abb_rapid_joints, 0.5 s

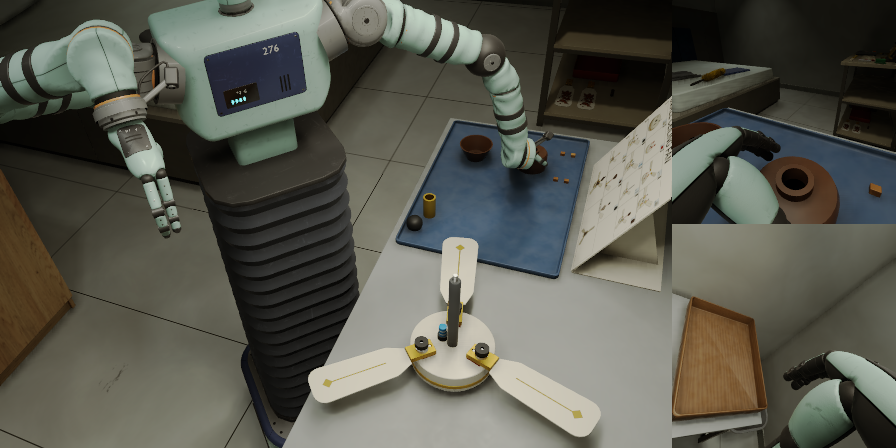R joints 98 78 -65 107 117 -100 84, 471 -238 1410, 0 0 -100, 100 0 0, 81, tips 13 -10 103, 18 89 104, 3 90 105. L joints 18 68 -102 56 87 -65 -121, 18 722 850, -4 71 -71, 100 5 0, 81, tips 13 16 100, 18 -95 101, 4 -96 102. Torso joints 446. Base. Camera 1168 -222 1938, -71 22 -67, 38 92 -10
T_ROB_R: MoveAbsJ [98.2,77.9,-64.7,107.2,116.8,-100.4,84.1], vmax, fine, tool0;
T_ROB_R: g_MoveTo 80.6;
T_ROB_R: Set_thumb [12.6,-10.4,103.3];
T_ROB_R: Set_index [17.8,89.0,104.3];
T_ROB_R: Set_middle [3.4,89.6,105.3];
T_ROB_L: MoveAbsJ [18.3,67.7,-102.5,56.1,87.1,-64.8,-121.2], vmax, fine, tool0;
T_ROB_L: g_MoveTo 80.6;
T_ROB_L: Set_thumb [13.0,16.3,99.7];
T_ROB_L: Set_index [17.5,-95.1,100.7];
T_ROB_L: Set_middle [3.5,-96.0,101.8];
Set_torso [446.2];
Set_base [0.0,0.0,0.0];

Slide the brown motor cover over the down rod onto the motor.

T_ROB_L: MoveAbsJ [17.6,65.7,-102.1,53.0,87.5,-64.2,-122.4], vmax, fine, tool0;
T_ROB_L: g_MoveTo 68.2;
T_ROB_L: Set_thumb [12.8,2.1,104.1];
T_ROB_L: Set_index [17.5,-80.6,105.2];
T_ROB_L: Set_middle [3.6,-79.1,105.4];
Set_base [0.1,-0.1,0.0];
